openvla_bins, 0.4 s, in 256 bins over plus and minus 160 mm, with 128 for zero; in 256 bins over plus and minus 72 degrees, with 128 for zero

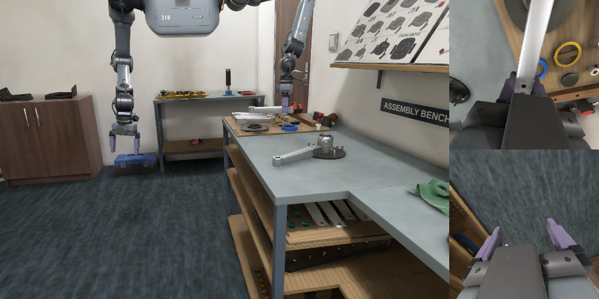R -438 4 1261, -8 96 25, -100 -9 4, 94. L 297 -198 1397, 4 95 30, 33 -29 90, 34. Base. Camera 363, -3 -95 -30

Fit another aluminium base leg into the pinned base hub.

128 128 128 128 128 128 255 140 156 40 128 144 133 0 128 128 128
